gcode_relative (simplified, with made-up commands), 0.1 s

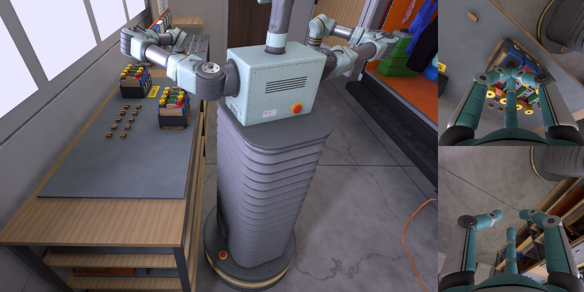R 328 -422 231, 0 0 -100, 33 94 0, 34, tips 0 -25 146, 22 12 147, -22 12 147. L 527 211 176, 0 0 -100, -69 -73 0, 0, tips 0 9 145, 6 -3 145, -6 -3 145. Base. Camera -640 439 729, 72 -27 -64, -35 -94 1

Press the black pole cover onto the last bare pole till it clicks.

T1 G91 G1 X-0.6 Y-0.1 Z0.2 A0.0 B0.0 C0.0 S34.6
T2 G91 G1 X-0.3 Y-0.1 Z-3.0 A0.0 B0.0 C0.0 S3.5
